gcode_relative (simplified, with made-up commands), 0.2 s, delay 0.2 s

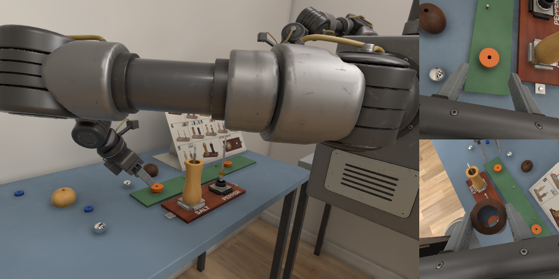R 438 -73 331, 18 62 -77, 96 -28 0, 49. L 564 233 67, -3 -64 -77, -100 4 0, 63. Camera -19 605 392, 65 -71 -28, -72 -69 9

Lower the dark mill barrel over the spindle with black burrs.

T1 G91 G1 X2.8 Y32.6 Z-17.7 A0.1 B-0.2 C0.3 S39.2
T2 G91 G1 X0.6 Y0.7 Z0.1
